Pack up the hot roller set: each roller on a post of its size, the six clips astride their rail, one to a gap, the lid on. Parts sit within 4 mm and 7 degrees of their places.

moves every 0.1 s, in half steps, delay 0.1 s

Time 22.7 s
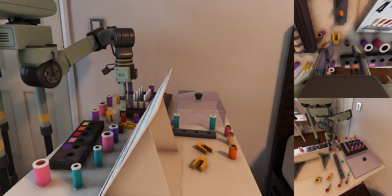C516 R477565448500600501485500401054e438505532

R472514395497498501500e592508432
R472512399e578488425
R474510405500498500500e579502421
R478508419e574524430
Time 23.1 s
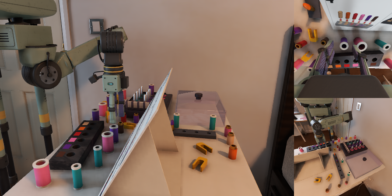C516 R470567425500600501487501401054e458504517

R483508433e553514439
R489506455
R494502472
R496502488
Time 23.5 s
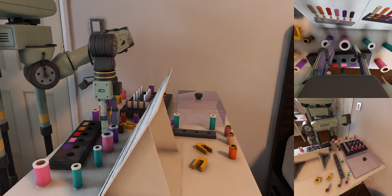C516 R467569413500600501487501401054e470506503

hold
hold
hold
hold
R500510500498500499500
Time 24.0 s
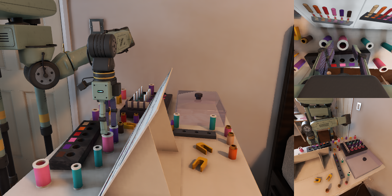C516 R467569412500600501487500401054e471506502

R499524502
R499536502
R500544500
R500534500
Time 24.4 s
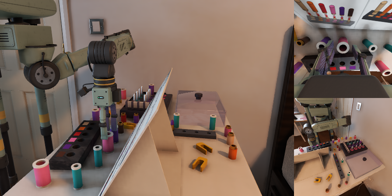C516 R467575412500600500487500401054e471509502

R500520500500500500475
R500510500
hold
hold
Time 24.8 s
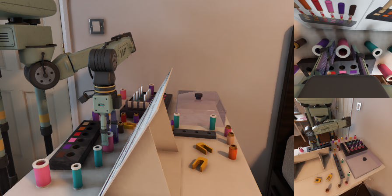C516 R467580412500600500487500401042e472511502

hold
hold
R500484500
R500464500e492480505
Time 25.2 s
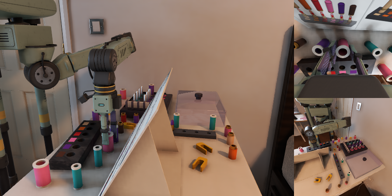C516 R467579412500600500487500401036e472511502

R502436505500500500490e484470509
R508416514e478470517
R522424543500502500500e465484542
R537444572e452502565
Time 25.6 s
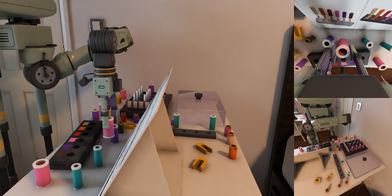C516 R467566413500600499487500401035e469506504

R547468591e445520576
R551486597e445528571
R552494599502502501500e445532567
R550494598e446528557
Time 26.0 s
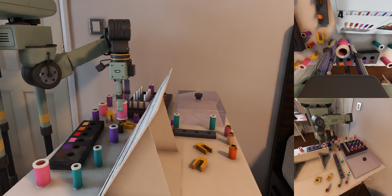C516 R477558431500600499486499401035e457509519

R550494600e442518551
R548494604e432494545
R545496601503502499500e437490536
R544494603e447506531
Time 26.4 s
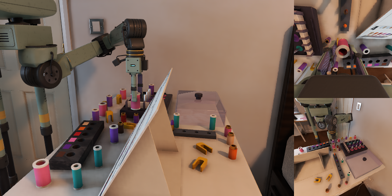C516 R489557456499600499485499401035e444513531

R544494603500502500500e448494525
R544494603e451480518
R541494601e463492514
R540494603503502499500e472504513
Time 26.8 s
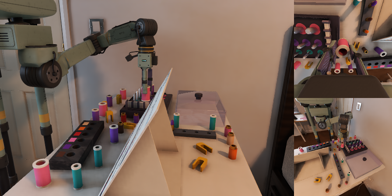C516 R497555476499600499484498401035e433511537

R541496606e479510511
R539494605e485504507
R536494602501502498500e482482502
R535494605e485478499
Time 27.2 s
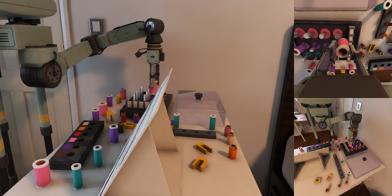C516 R507554501499600499483498402035e428513539

R536494608e496492499
R534494603503502499500e507504498
R532494602e517504496
R529494597e517502494
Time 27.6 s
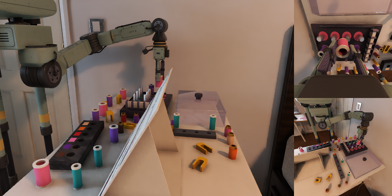C516 R513552522499600498481498402035e427511539

R525496587e520502493
R520498565e520502493
R515498544503502499500e517500494
R510498525
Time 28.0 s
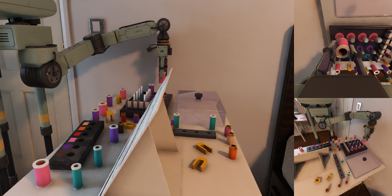C516 R519551542499600499481499402035e431512537

R506500513
hold
hold
hold
hold
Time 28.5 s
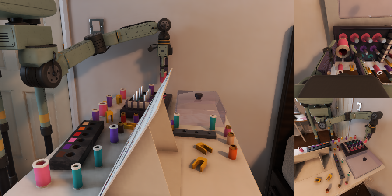C516 R520551545500600500480500402035e433512537

R498506499
R498516499500498500500
R500532500
R500544500
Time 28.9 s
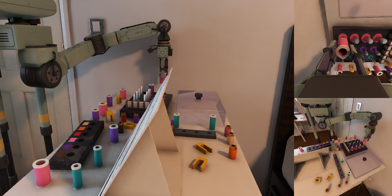C516 R520554544500600500481500402035e432512537

R498552499
R498550499e493520508
R500544500e493516506
R500534500e496514505
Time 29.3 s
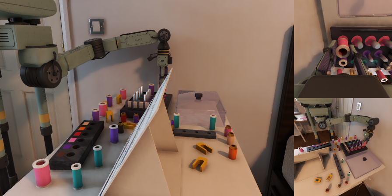C516 R520565544500600500481500402035e431518539

R500524500
R500512500500500500513
R500506500
hold
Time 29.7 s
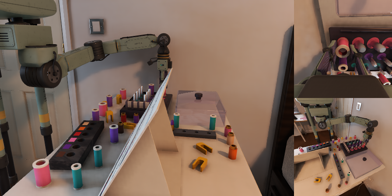C516 R520569544500600500481500402039e430520540

hold
hold
hold
R500486500
R500466500
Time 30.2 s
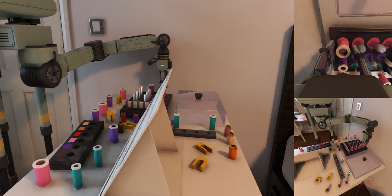C516 R520570544500600500481500402049e430520540

R501438498
R502424490500498500500e509460486
R504446461500486500500e509466488
R507480432500472500496e509482493
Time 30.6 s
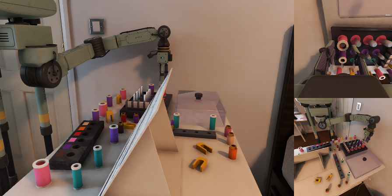C516 R520558544500600500482500402049e431515538

R508506422500464500500e510494495
R510512418500462500500e511494494
R508514417500462500500
R508514417500464500500
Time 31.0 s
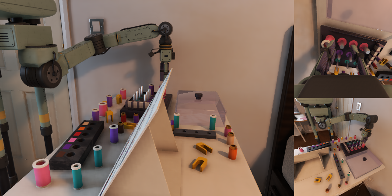C516 R521556530500600500503500400045e433512537

R509516420498464499500
R508516422497464501500e519494488
R508514422497464501500e523490485
R508514417500462500500e528492483
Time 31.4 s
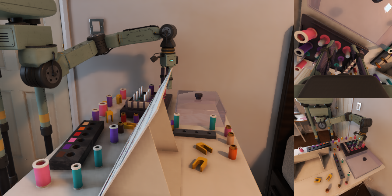C516 R523559512500600500530500405045e437511534

R508514417500462500500e528496483
R508514422500464500500e531496480
R508514422500464500500e530490477
R509514420498464499500
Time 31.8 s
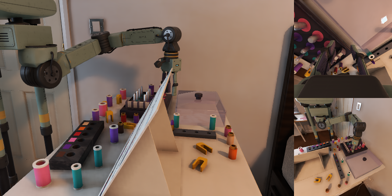C516 R525563492500600500559501419045e444510530

R509514420498464499500
R508514422500462500500
R508514422500464500500e536490467
R507514426498468499500e531490469
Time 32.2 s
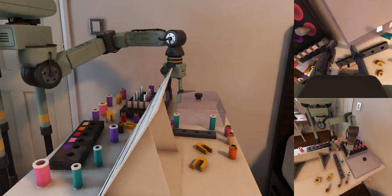C516 R527566474500600500579501439045e452509524

R506510438498472499500
R505508453500476500500
R504506467500484500500
R502504479500492500500
